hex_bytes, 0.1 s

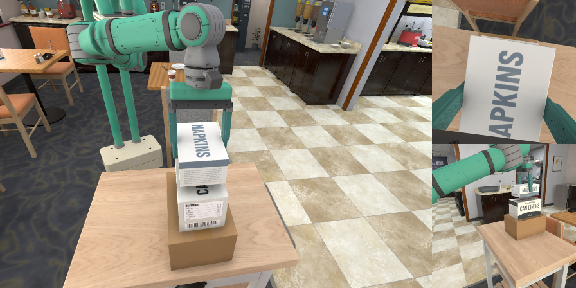R -17 339 432, 2 99 -12, -98 0 -18, 108. Camera 1546, 4 59 81, 100 -7 0

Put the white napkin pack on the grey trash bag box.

8008018008008008002E0
